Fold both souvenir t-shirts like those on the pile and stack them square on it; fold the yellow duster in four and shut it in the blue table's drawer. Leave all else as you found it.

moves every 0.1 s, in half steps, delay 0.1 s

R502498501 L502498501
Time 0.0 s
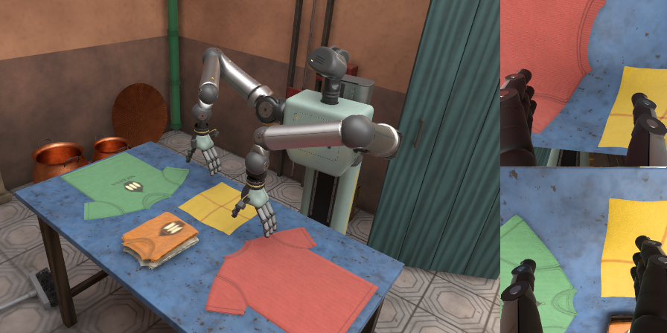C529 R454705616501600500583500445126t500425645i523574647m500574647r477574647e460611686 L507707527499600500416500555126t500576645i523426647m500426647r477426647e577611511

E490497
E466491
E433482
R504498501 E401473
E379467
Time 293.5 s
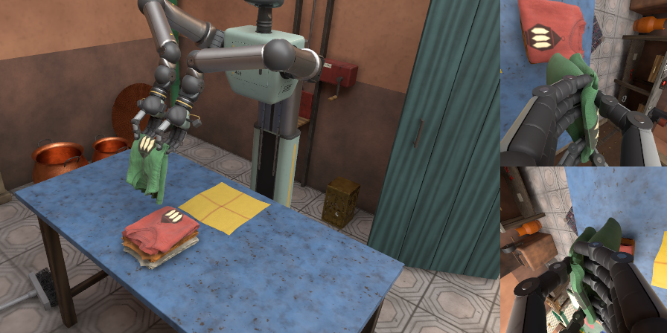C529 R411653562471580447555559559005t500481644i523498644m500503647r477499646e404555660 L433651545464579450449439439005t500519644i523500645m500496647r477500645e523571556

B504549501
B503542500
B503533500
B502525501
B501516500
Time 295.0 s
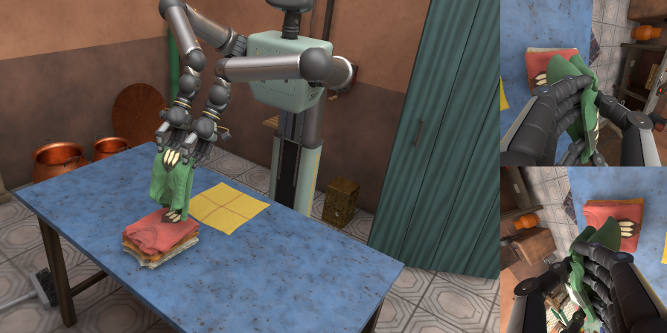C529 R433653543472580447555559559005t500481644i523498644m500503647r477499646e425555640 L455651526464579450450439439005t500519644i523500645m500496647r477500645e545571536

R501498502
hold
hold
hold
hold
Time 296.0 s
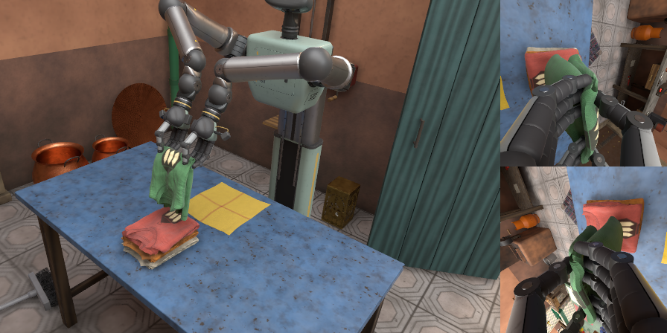C529 R433653543472580447555559559005t500481644i523498644m500503647r477499646e425555640 L455651526464579450450439439005t500519644i523500645m500496647r477500645e545571536

hold
R496498498 L498498497
R490498492e491518497 L492498491
R487498487e485526495 L487498487
R483498485e487524494 L484498482
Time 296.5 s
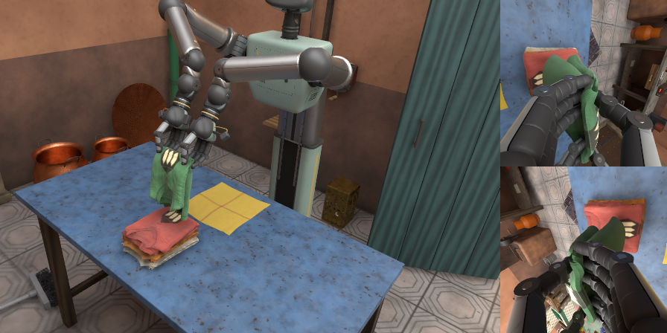C529 R432653542471580447555559559005t500481644i523498644m500503647r477499646e425556639 L454651525464579450450439439005t500519644i523500645m500496647r477500645e544572536

R482498483498502501500 L483498480
R481498481 L484498479498502501500
R480498480 L484498479
R480498480 L482498479
R477496479 L479498475
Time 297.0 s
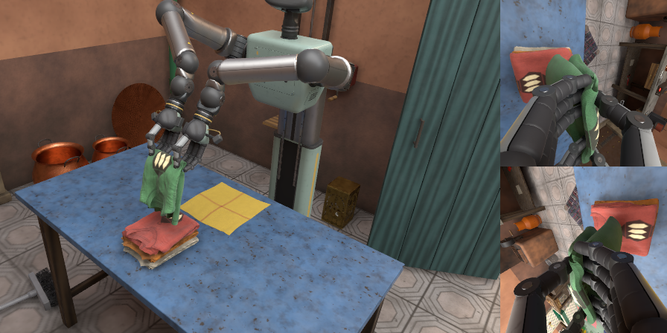C529 R427653536471580447555559559005t500481644i523498644m500503647r477499646e423560638 L448651519464579450449438440005t500519644i523500645m500496647r477500645e542573537

R476496477498502501500 L478500474
R478498476 L479500475
R477498475e500522486 L480498472498500501500
R477496475498502501500e494532487 L480498472
R476498477 L479498475499500503500
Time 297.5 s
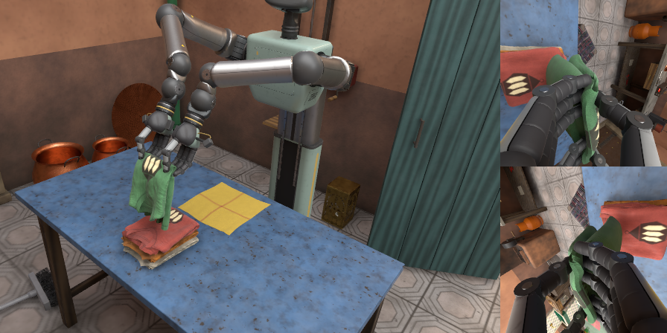C529 R420653529470579447555559558005t500481644i523498644m500503647r477499646e424563635 L442651512464578450449438440005t500519644i523500645m500496647r477500645e538575538

R476500477 L479500475
R478502476497500502500 L481504474497500502500
R480506477 L484506475
R480508480497500502500 L483508478
R480508480 L484508479498500501500
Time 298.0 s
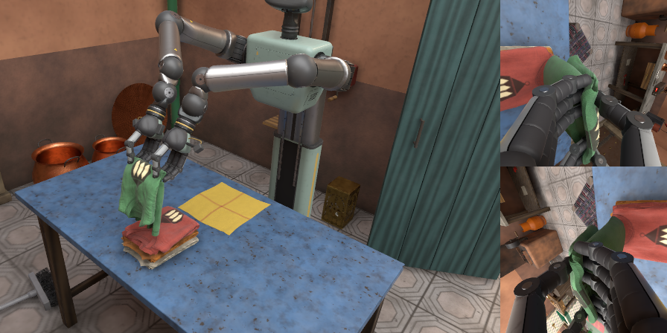C529 R414654522469578446555561557005t500481644i523498644m500503647r477499646e424568631 L436652504463577449450437441005t500519644i523500645m500496647r477500645e535578539

R483508480 L487510480
R486508483498502501500 L488510481498500504500
R489508486 L490508485
R490504488497500502500 L493506485
R492502491 L495506489
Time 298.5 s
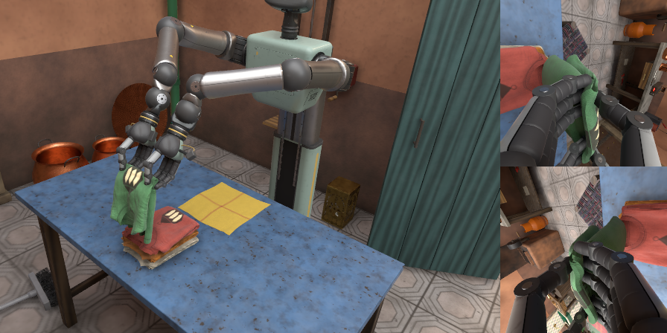C529 R409657516468578446555562556005t500481644i523498644m500503647r477499646e425573627 L431655499461576448451435442005t500519644i523500645m500496647r477500645e531581541

R493502497 L497502495
hold
hold
L506498501
hold
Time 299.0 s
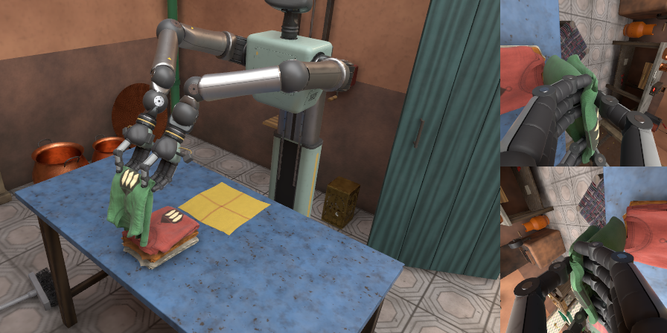C529 R408658515468577445554563556005t500481644i523498644m500503647r477499646e425574626 L430656497461576448451435442005t500519644i523500645m500496647r477500645e530582541

hold
hold
hold
hold
hold
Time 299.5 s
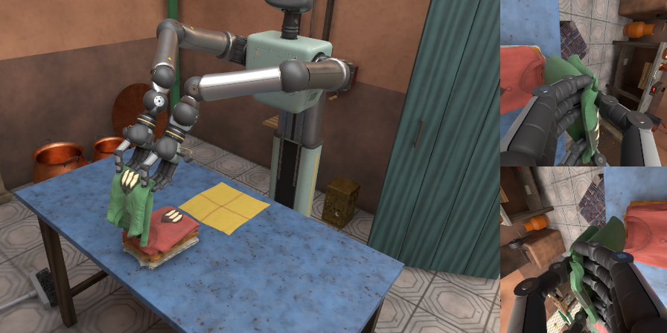C529 R408658515468577445554563556005t500481644i523498644m500503647r477499646e425574626 L430656497461576448451435442005t500519644i523500645m500496647r477500645e530582541

hold
hold
R503502505 L506504501
R506510506 L508512505
R507514507502500499500e495522496 L509516506
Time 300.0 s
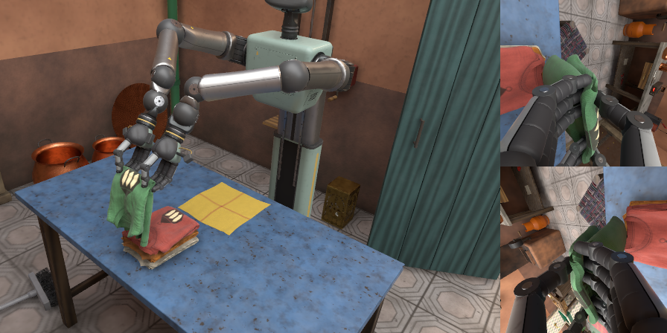C529 R408658515468577445554563556005t500481644i523498644m500503647r477499646e425574626 L430656497461576448451435442005t500519644i523500645m500496647r477500645e530583541

R505516508e493526497 L509516506501500497500
R505518508 L510518508
R508518512502500499500 L511520510502500499500
R509516513503500498500 L514520510503500498500
R509518513502500496500 L515520512503500498500
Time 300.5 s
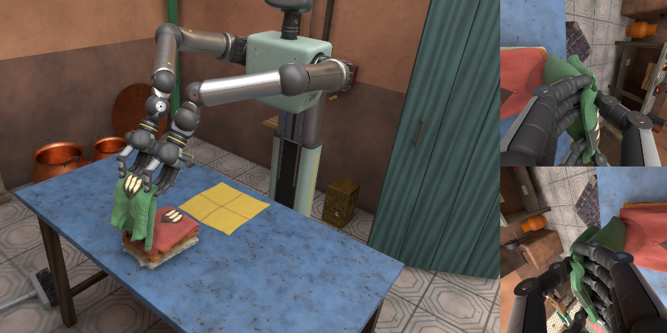C529 R409664517469578446555561557005t500481644i523497644m500503647r477499646e424578627 L431662499462577448450436442005t500519644i523500645m500496647r477500645e530585540

R510520515502500496500 L513520513503500498500
R511520517505500497500 L513520513505498497500
R511518517505500497500 L514518515505498497500e495504503
R512518516505500497500 L516518514505500497500
R512518516504500495500 L516518514505500497500
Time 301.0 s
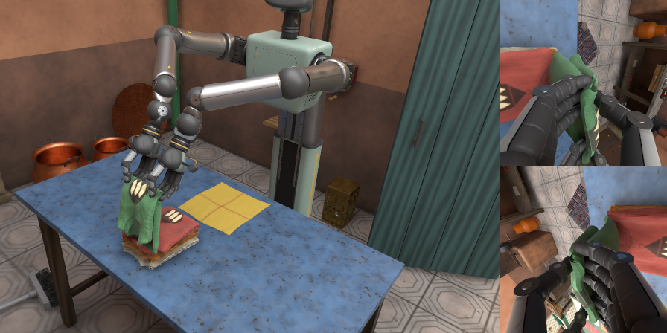C529 R412669520471581449556557559005t500481644i523498644m500503647r477499646e423580627 L434668502465580451448440439005t500519644i523500645m500496647r477500645e531586540

R512518516504500495500 L516520514504500495500
R510520515505500497500 L514520515504500495500
R510520515505500497500 L513520513507500496500
R511518514504500495500 L513518513507498496500
R511514514504500495500 L513516513505498497500
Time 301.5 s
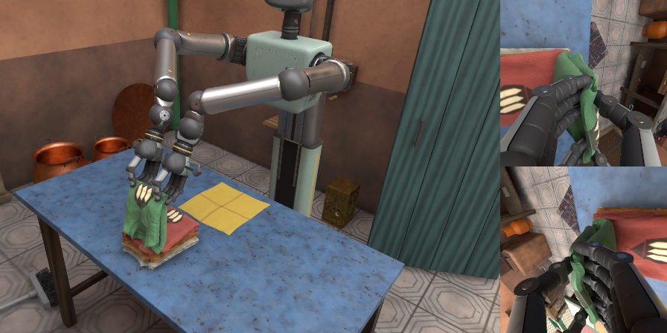C529 R415675524475584452558553562005t500481644i523498644m500503647r477499646e422582627 L437673506468583455446445436005t500519644i523500645m500496647r477500645e531588540

R510514515505498497500 L513516513504500495500
R509514513505498497500 L512514511504500495500
R508514512505500497500 L511512510503500498500
R506512510505500497500 L510512508503500498500
R508508509 L510510508503500498500
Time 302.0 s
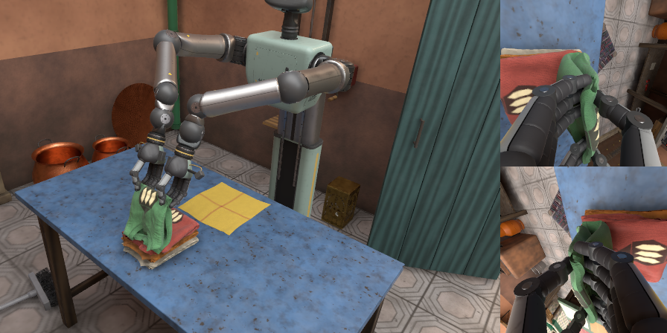C529 R417680526478587456559548565005t500481644i523498644m500503648r477499646e422584627 L439678509471586459444450434005t500519644i523500645m500496647r477500645e530590540

R505506508502500499500 L509508506503498498500
R504502507
L504500502
L504498502500500500500
hold
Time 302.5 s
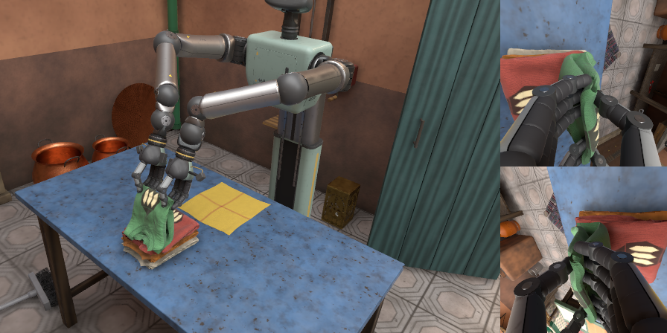C529 R418682528479588457560546566005t500481644i523498644m500503648r477499646e422585627 L440680510472588460444452433005t500519644i523500645m500496647r477500645e530591540

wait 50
R503502505501500497500 L507502503502500499500
R505506508502500496500 L508506505
R506510510503500498500 L509510506503500498500
R508512509503500498500 L513512509
R509514511503500498500 L514512510503500498500
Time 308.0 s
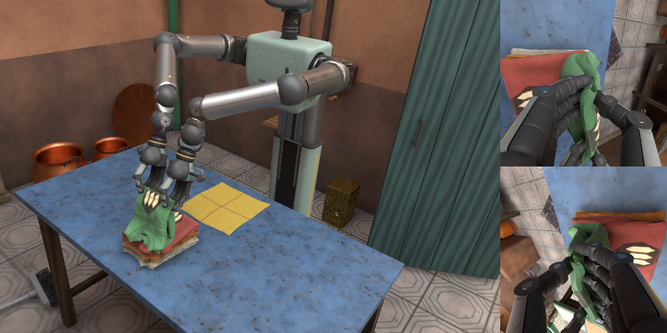C529 R419684529481589459560544567005t500481644i523498644m500503648r477499646e422586627 L441682511473589462443454432005t500519644i523500645m500496647r477500645e530592540

R510514512505500497500 L514514510504498495500
R511516514504500495500 L513518513506498494500
R511518514504500495500 L513520513507500496500
R512518516507500496500 L513518513505500497500
R512518516507500496500 L516518514505500497500
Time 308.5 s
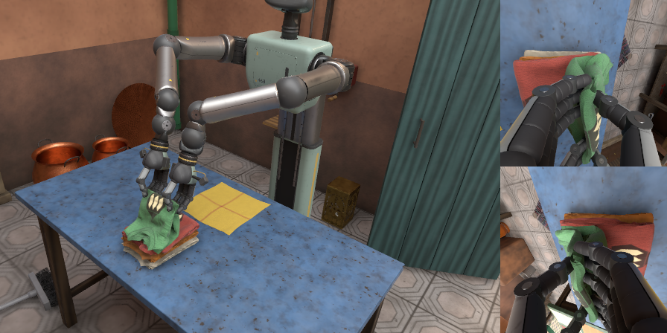C529 R422688531484591462562539569005t500481644i523498644m500503648r477499646e422588626 L444687514477591466442459430005t500518644i523500645m500496647r477500645e530594539

R512520516505500497500 L516518514507500496500
R512520516506498494500 L516520514506498494500
R512520516506498494500 L515520516506498494500
R512520516507500496500 L515520516507500496500
R514520517507500496500 L516520514507500496500
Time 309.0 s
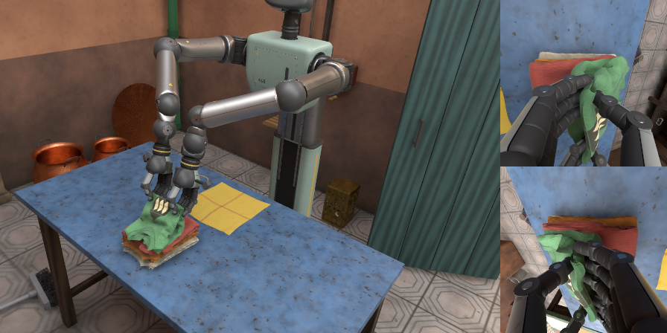C529 R425694535489594467562532571005t500481644i523498644m500503648r477499646e422591626 L447692518481594470440465428005t500518644i523500645m500496647r477500645e529597540

R512518516507500496500 L516520514507500496500
R512518516506500494500 L514518515506500494500
R512518516504500495500 L514518515504498495500
R511516517505498497500e504506495 L514516515505498497500
R511514517e504506495 L514514515505500497500
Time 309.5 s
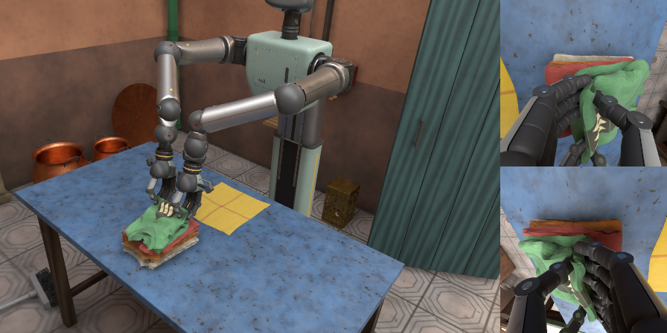C529 R428700539493596472563525573005t500481644i523498644m500503648r477499646e422594625 L450698521485596475439472426005t500518644i523500645m500496647r477500645e529600540

R511512514503500498500e504506495 L515512512
R511512514 L515514512503500498500
R510510512503500498500 L513512513
R508508512 L511508510
R504504509 L507504507502500499500
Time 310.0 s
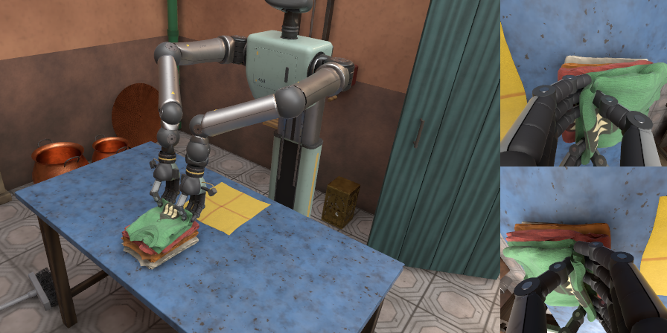C529 R431704542495597476563522574005t500481644i523498644m500504648r477499646e422594625 L453702524487597479438475425005t500518644i523500645m500496647r477500645e530602540

hold
hold
hold
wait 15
R502498503495502503500 L504498500495500503500
R502498503490502506500 L506496501488500508500
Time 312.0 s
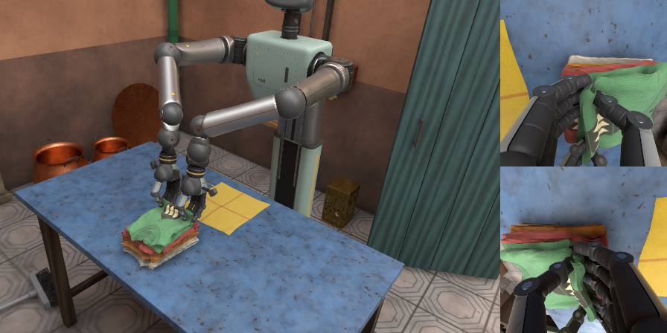C529 R431705543496597476563521575005t500481644i523498644m500504648r477499646e422595625 L453703525487597480438476425005t500518644i523500645m500496647r477500645e530602539

R503496505486502511500 L505496504486500511500
R503496505484504512500 L505496504484500512500
R503498505483504514500 L506498501481500515500
R502500506479504516500 L504498502480500517500
R503498505479504516500 L505498504480500517500
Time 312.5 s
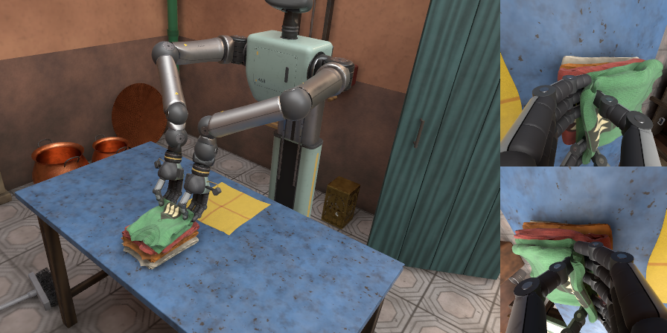C529 R432704543486592464562537570005t500481644i523497644m500503648r477499646e419595628 L454703525478592467441460430005t500518644i523500645m500496647r477500645e534602537

R503498505480504517500 L505498504479502516500
R503498505480504517500 L505496504479502516500e505500497
R503498505483502514500 L505498504482500516500
R500498504483502511500 L504498502484500512500
R502496503487502509500 L504498502488500510500
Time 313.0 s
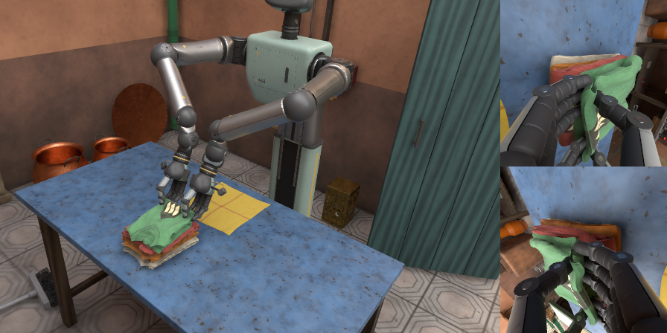C529 R432704543472581449557557560005t500481644i523497644m500503648r477499646e417597630 L454702526465580452448440439005t500518644i523500645m500496647r477500645e537603535

R500498504494502506500e496514500
hold
hold
hold
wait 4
R499492498 L501492497502500499500
